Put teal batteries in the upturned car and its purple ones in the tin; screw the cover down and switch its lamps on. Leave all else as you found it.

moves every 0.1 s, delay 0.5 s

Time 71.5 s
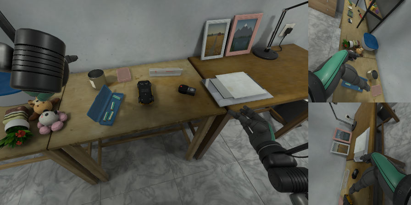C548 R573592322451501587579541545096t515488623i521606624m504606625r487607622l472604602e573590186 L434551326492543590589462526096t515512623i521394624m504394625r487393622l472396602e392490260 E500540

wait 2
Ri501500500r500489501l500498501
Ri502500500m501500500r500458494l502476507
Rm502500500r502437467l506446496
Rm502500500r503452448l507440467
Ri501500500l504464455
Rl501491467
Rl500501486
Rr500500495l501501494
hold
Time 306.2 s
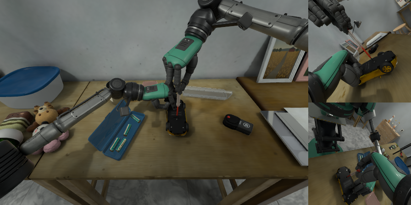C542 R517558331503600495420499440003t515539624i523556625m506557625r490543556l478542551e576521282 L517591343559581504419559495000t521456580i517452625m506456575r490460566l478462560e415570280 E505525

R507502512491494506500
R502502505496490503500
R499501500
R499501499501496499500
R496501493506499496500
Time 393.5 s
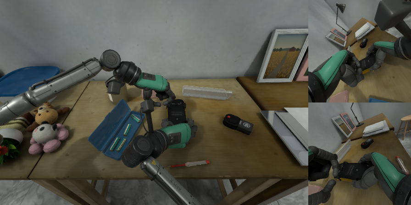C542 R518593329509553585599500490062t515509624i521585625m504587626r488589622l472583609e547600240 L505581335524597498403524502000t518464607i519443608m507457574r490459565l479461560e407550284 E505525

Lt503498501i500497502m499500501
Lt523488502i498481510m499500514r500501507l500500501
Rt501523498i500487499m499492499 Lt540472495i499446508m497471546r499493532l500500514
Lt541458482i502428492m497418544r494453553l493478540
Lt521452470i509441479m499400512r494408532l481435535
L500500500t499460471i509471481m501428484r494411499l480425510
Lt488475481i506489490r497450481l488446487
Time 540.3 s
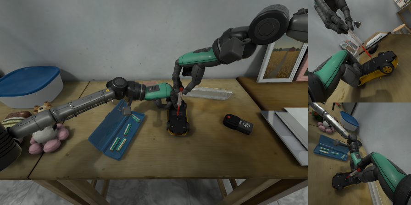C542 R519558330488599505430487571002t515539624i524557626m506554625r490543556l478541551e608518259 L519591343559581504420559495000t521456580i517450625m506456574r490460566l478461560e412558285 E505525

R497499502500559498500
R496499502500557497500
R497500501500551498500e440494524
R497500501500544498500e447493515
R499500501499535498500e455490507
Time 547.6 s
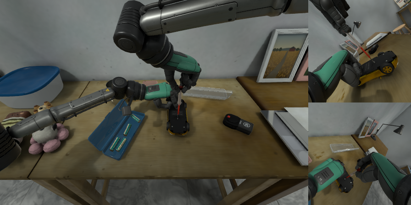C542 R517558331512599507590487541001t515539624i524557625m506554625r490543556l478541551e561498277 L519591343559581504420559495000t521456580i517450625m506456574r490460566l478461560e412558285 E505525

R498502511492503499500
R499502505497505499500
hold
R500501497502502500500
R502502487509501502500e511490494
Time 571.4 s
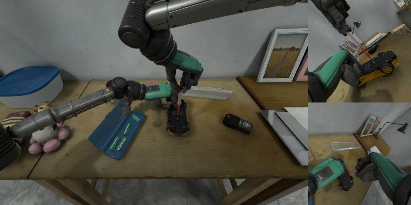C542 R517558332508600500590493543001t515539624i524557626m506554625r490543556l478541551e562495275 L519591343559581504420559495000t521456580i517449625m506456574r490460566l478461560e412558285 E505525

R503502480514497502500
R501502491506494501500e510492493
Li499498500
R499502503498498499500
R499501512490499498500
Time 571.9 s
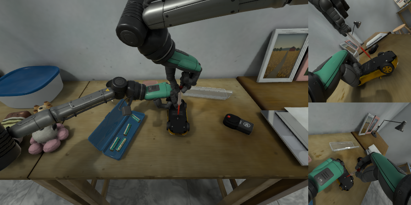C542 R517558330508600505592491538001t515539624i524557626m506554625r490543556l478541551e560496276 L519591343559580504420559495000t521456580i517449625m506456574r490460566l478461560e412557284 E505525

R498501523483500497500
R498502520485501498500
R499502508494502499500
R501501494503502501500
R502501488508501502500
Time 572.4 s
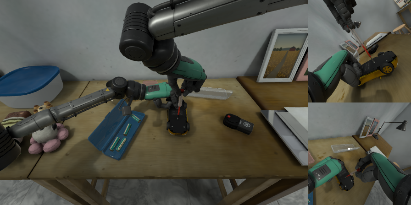C542 R517558328506599513590488543001t515539624i524557626m506554625r490543556l478541551e565492273 L519591343559581504420559495000t521456580i517450625m506456574r490460566l478461560e412557285 E505525

R502502490507500501500
hold
hold
hold
hold
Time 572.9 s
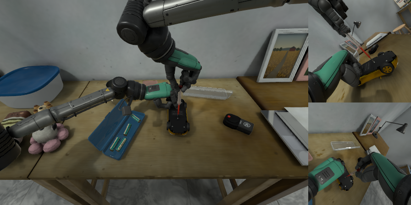C542 R517558332508600501591493541001t515539624i524557626m506554625r490543556l478541551e560496276 L519591343559581504420559495000t521456580i517450625m506456574r490460566l478461560e412557285 E505525

R499502507495500500500
R498502512491500499500
R498502511492501499500
R499502504496502499500
hold
R501502498502501500500
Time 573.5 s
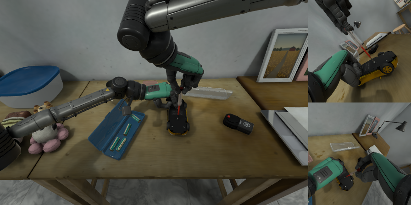C542 R517558330507600506591491541001t515539624i524557626m506554625r490543556l478541551e562494275 L519591343559581504420559495000t521456580i517450625m506456574r490460566l478461560e412557285 E505525

R502502488510500501500e511489493 Li499497500
R504502478516499502500e520484488
R504502480513496502500e519487489
R502502491506494501500
hold
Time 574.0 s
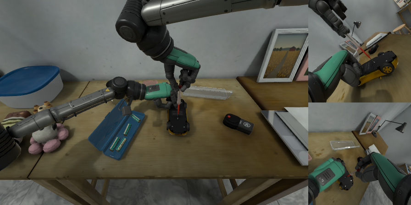C542 R517558333508600497592494539001t515539624i524557626m506554625r490543556l478541551e558497277 L519591343559581504420559496000t521456580i517450625m506456574r490460566l478461560e412557285 E505525

R499501503498498500500
R499501513490500499500
R498501523482500497500
R498502520485501497500
R498502508494502499500
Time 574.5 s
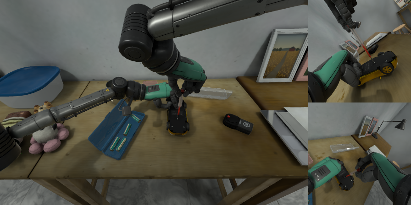C542 R517558327506599515590488541001t515539624i524557626m506554625r490543556l478541551e565492273 L519591343559581504420559495000t521456580i517449625m506456574r490460566l478461560e412558285 E505525

R501501494504502501500
R503501488508501501500
R502501490507500501500
hold
hold
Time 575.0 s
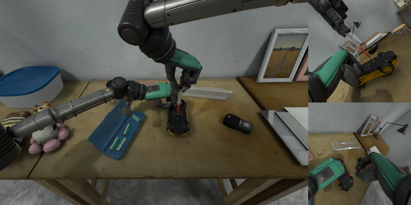C542 R517558333508600498590493543001t515539624i524557626m506554625r490543556l478541551e560496276 L519591343559581504420559495000t521456580i517449625m506456574r490460566l478461560e412557284 E505525

hold
hold
R500502507495500499500
R499502512491499499500
R499502511492498499500
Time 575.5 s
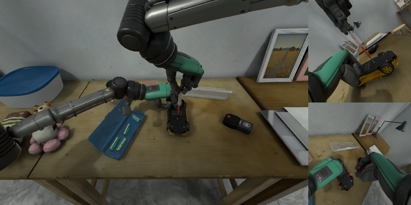C542 R517558330507600506591491541001t515539624i524557626m506554625r490543556l478541551e562494275 L519591343559581504420559495000t521456580i517450625m506456574r490460566l478461560e412558285 E505525

R499502505496497500500e495500501
hold
R501501497501499500500 Li500498500
R502502487509499501500
R503502478517500503500
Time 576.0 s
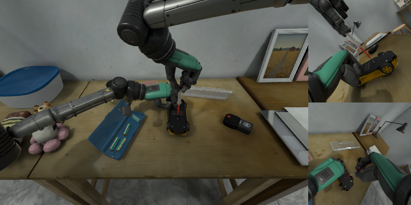C542 R517558333508600499591493542001t515539624i524557626m506554625r490543556l478541551e560496276 L519591343559581504420559495000t521456580i517449625m506456574r490460566l478461560e412557285 E505525

R503502481514502502500
R502502491506505501500
R500502500500505500500 Li499498500
R499501503498502500500
R498501513490500499500
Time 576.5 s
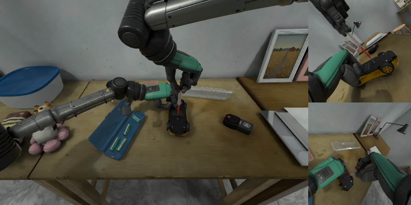C542 R517558330507600505590491543001t515539624i524557626m506554625r490543556l478541551e561494275 L519591343559580504420559495000t521456580i517449625m506456574r490460566l478461560e413558284 E505525

R498501523482500498500
R498502520485499498500
R499502508494497499500
R501501494504497501500
R502501488508498501500
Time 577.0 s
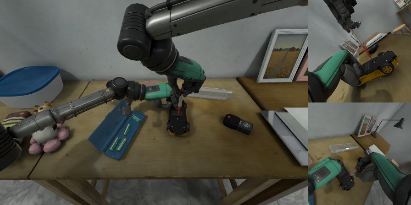C542 R517558328507599513592489538001t515539624i524557626m506554625r490543556l478541551e564492273 L519591343559580504420559495000t521456580i517450625m506456574r490460566l478461560e413558285 E505525

R502501490507499501500e507491494
hold
Li499497500
hold
hold
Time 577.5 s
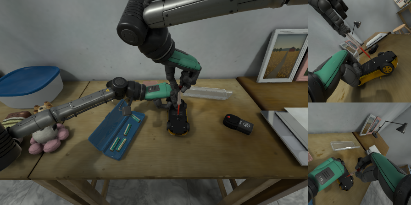C542 R517558332507600501591493541001t515539624i524557626m506554625r490543556l478541551e560496276 L519591343559581504420559496000t521456580i517450625m506456574r490460566l478461560e412558285 E505525

hold
R499502507495500499500
R499502512491499499500
R499502510492494499500
R499502504496490500500
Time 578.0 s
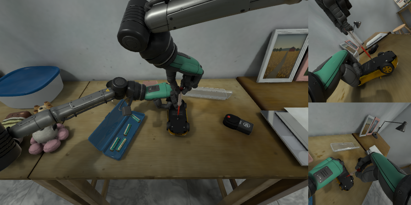C542 R517558330507600506591491541001t515539624i524557626m506554625r490543556l478541551e562493274 L519591343559581504420559495000t521456580i517450625m506456574r490460566l478461560e412558285 E505525

R500501501499497500500
R501502500500507500500
R500502501500513499500
R499502501499513499500
R500502500499503499500
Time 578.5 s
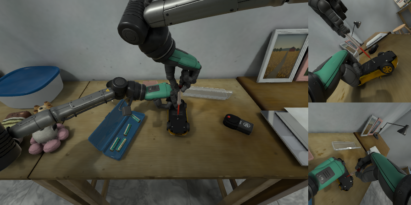C542 R517558333508600498589494546001t515539624i524557626m506554625r490543556l478541551e560495276 L519591343559580504420559495000t521456580i517449625m506456574r490460566l478461560e413558284 E505525

R501502498501494501500
R503502487509492502500e519486490
R504502477517495503500e524482486
R503502480514493502500
R501502491506490500500
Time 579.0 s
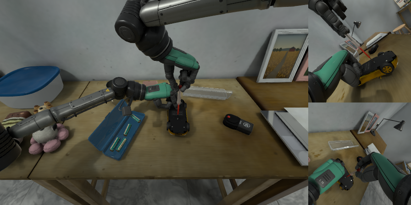C542 R517558333509600497594493534001t515539624i524557626m506554625r490543556l478541551e557497277 L519591343559581504420559495000t521456580i517449625m506456574r490460566l478461560e413558285 E505525

R501502500500497500500
R500501501499507501500
R500501501499514501500
R499501501499513501500
R500502501500503500500
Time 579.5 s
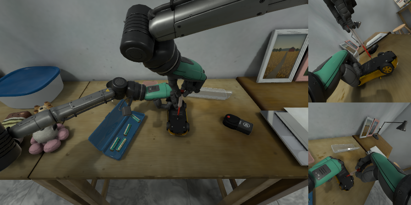C542 R517558327506599515589488544001t515539624i524557626m506554625r490543556l478541551e565492273 L519591343559581504420559496000t521456580i517450625m506456574r490460566l478461560e412558285 E505525

R500502501499493499500
R500501506495492499500
R499501511491496499500
R499501510492499499500
hold
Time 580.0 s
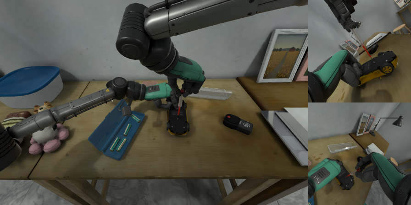C542 R517558327506599514594489533001t515539624i524557626m506554625r490543556l478541551e563493274 L519591343559581504420559495000t521456580i517450625m506456574r490460566l478461560e413558285 E505525

hold
hold
R500502501
R500502504498500500500
R499502508495500499500
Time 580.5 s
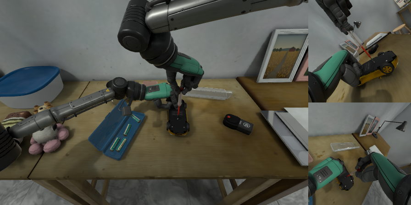C542 R517558330507600506591491541001t515539624i524557626m506554625r490543556l478541551e563494275 L519591343559580504420559495000t521456580i517449625m506456574r490460566l478461560e413558284 E505525

R499502509493502499500e487504504 Li500498500
R499502508494507499500
R499502505496506499500
R499502502498500499500
R501501494504496500500
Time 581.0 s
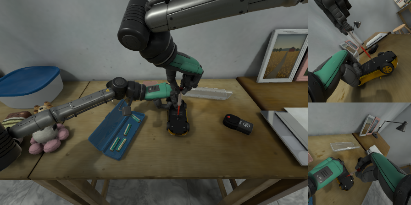C542 R517558331507600504591492541001t515539624i524557626m506554625r490543556l478541551e562494275 L519591343559581504420559496000t521456580i517450625m506456574r490460566l478461560e412558285 E505525

R503501481514497502500 Li499498500
R504502478516500503500
R503502486510503502500
R501501496503499501500
R500501500500490499500
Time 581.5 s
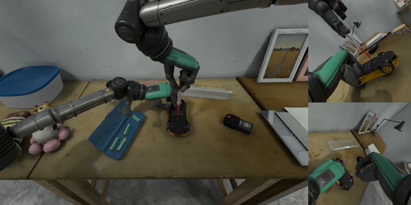C542 R517558333509600497593493537001t515539624i524557626m506554625r490543556l478541551e557496276 L519591343559580504420559495000t521456580i517450625m506456574r490460566l478461560e412558285 E505525

R500501500500488499500
R501501500500495500500
R499501507494501499500
R497501520485501498500e481509509
R496501523483499498500 Li499497500
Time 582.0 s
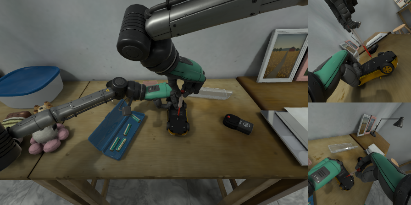C542 R518558327506599515592489537001t515539624i524557626m506554625r490543556l478541551e564492273 L519591343559580504420559495000t521456580i517450625m506456574r490460566l478461560e413558285 E505525

R498501515489498499500
hold
R501501500500503499500
R501501496503505500500
R501501491507503501500
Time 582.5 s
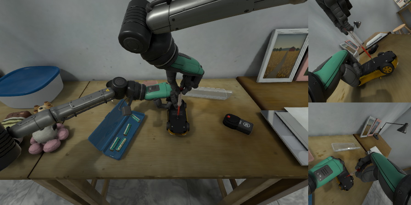C542 R517558331507600503589492544001t515539624i524557626m506554625r490543556l478541551e563493274 L519591343559581504420559495000t521456580i517450625m506456574r490460566l478461560e412557285 E505525

R501501489508501501500
R502501493
R501501498
hold
hold
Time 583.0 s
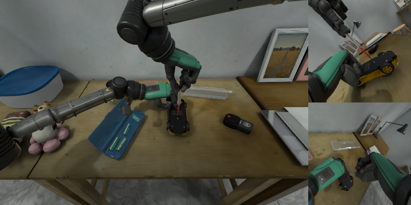C542 R517558332508600500591493542001t515539624i524557626m506554625r490543556l478541551e559495275 L519591343559581504420559495000t521456580i517450625m506456574r490460566l478461560e412557284 E505525

R500501500500497500500
R500501500500493500500
R500501500500489500500
R501501500500486500500
R501501500500482500500
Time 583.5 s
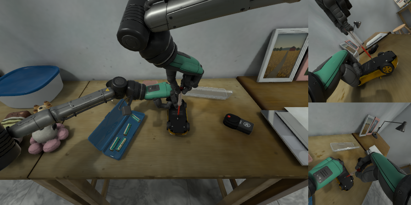C542 R517558330507600506591491541001t515539624i524557626m506554625r490543556l478541551e562493274 L519591343559581504420559495000t521456580i517450625m506456574r490460566l478461560e412557285 E505525

R501501500500478500500e520495492
R501501500500475500500
R501501499500474500500
R501501499500473500500
R502501499500473500500e529502489
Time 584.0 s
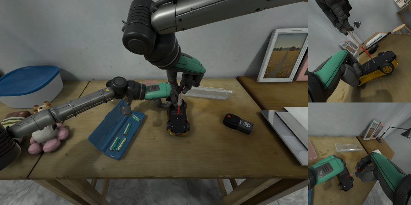C542 R517558330507600507583490555001t515539624i524557626m506554625r490543556l478541551e565492273 L519591343559581504420559495000t521456580i517450625m506456574r490460566l478461560e412557285 E505525

R502501500500473501500
R502501500500473501500
R502501500500472500500
R502501500500472500500e529510487
R502501500500473500500
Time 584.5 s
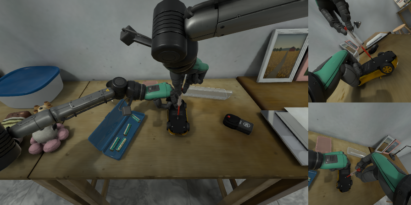C542 R517558330503599510553490584001t515539624i524557626m506554625r490543556l478541551e577492269 L519591343559581504420559495000t521456580i517450625m506456574r490460566l478461560e412558285 E505525

R502501500500473501500
R502501501500474501500
R502501501500476501500e518512491
R502501501500480500500
R501501501501483500500
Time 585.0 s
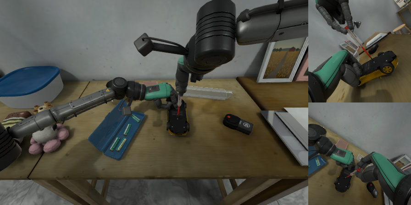C542 R518558330498600510509490599001t515539624i524557626m506554625r490543556l478541551e591495263 L519591343559581504420559495000t521456580i517450625m506456574r490460566l478461560e412558285 E505525

R501501501500487500500
R501501501500491501500
R501501501500495501500
hold
hold
